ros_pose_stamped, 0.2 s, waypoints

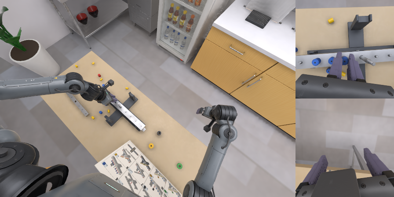R 519 -214 964, 21 0 -98, 0 -100 0, 94. L 367 340 959, 30 -16 -94, -49 -87 0, 18. Base. Head 26 69. Camera 210 25 1686, 32 16 -93, 44 -90 0
right_pose: {position: {x: 0.5192, y: -0.2144, z: 0.9638}, orientation: {x: -0.995, y: 0.001, z: -0.104, w: 0.001}}
right_gripper: {position: 0.0940}
left_pose: {position: {x: 0.3671, y: 0.3401, z: 0.9589}, orientation: {x: 0.953, y: -0.249, z: 0.167, w: 0.043}}
left_gripper: {position: 0.0176}
base: {forward: 0.0000, left: 0.0000, turn_left: 0.000}
head: {pan: 0.456, tilt: 1.200}

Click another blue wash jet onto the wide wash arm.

right_pose: {position: {x: 0.5196, y: -0.2144, z: 0.9634}, orientation: {x: -0.995, y: 0.001, z: -0.101, w: 0.002}}
left_pose: {position: {x: 0.3612, y: 0.3317, z: 0.9489}, orientation: {x: 0.952, y: -0.252, z: 0.167, w: 0.045}}
left_gripper: {position: 0.0000}
base: {forward: 0.0001, left: 0.0000, turn_left: 0.000}
